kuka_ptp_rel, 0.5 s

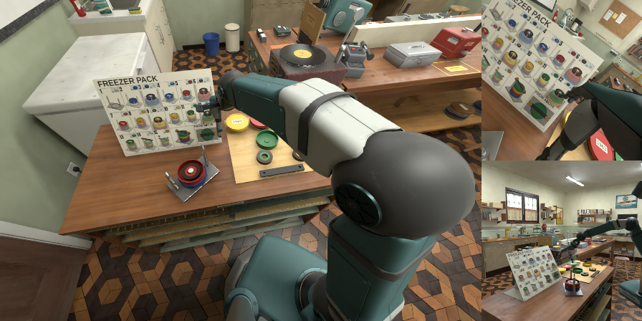R joints -57 18 93 31 15, 368 523 977, -11 11 -99, 70 71 0, 96, tips 16 -20 120, 21 112 120, 4 113 122. Torso joints 481. Base. Head 30 56. Camera 2 208 1421, 49 28 -83, 49 -87 0

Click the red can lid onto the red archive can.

PTP_REL {A1 9.76, A2 6.32, A3 -6.00, A4 -0.97, A5 4.21}
SET_thumb({thumb_x 0.0, thumb_y 1.1, thumb_z 0.0})
